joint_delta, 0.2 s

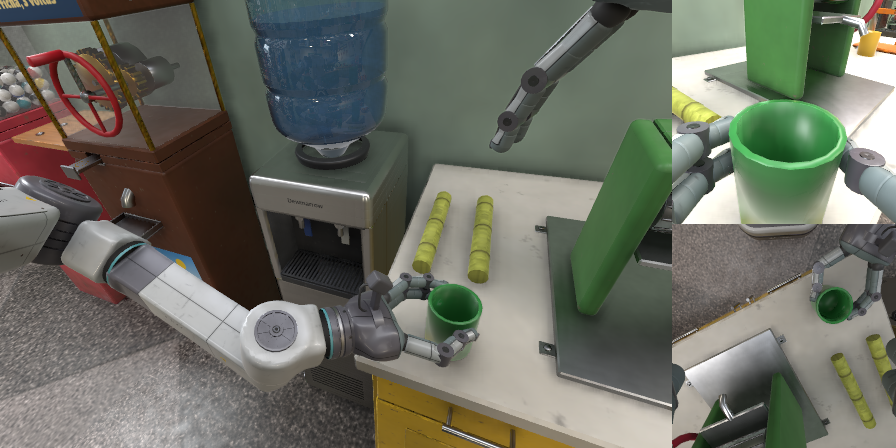R joints 99 16 -65 99 99 -115 -4, 490 5 1228, 0 0 -100, 0 100 0, 126, tips 0 -75 146, 12 74 147, -12 74 147. L joints 39 61 -85 125 -52 -43 -164, 490 102 967, 88 -43 -21, -44 -90 0, 57, tips 0 38 145, 12 -36 147, -12 -35 146. Torso joints 292. Camera 208 -27 1351, 50 62 -61, 73 -68 -9

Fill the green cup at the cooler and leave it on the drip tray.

L500500500500500500500485t500471492i500524494m500523494
